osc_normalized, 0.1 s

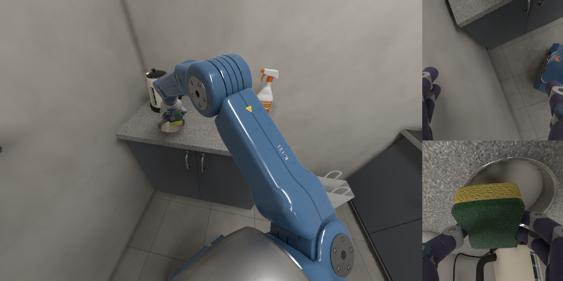R 754 -231 95, 43 -16 -89, 35 94 0, 50, tips 0 -34 145, 12 33 147, -12 33 146. L 567 211 358, 32 -26 -91, -91 -34 -22, 126, tips 0 75 145, 12 -74 147, -12 -74 147. Camera 145 -46 529, 58 -40 -71, -56 -83 1

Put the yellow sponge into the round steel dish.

[0.010, 0.046, -0.008, 0.000, 0.000, 0.000, 0.44, 0.000, 0.000, 0.000, 0.000, 0.000, 0.000, 0.000, 0.000, 0.000, 0.000, 0.000, 0.000, 0.000, 0.000, 0.000, -1.00, 0.000, 0.000, 0.000, 0.000, 0.000, 0.000, 0.000, 0.000, 0.000]
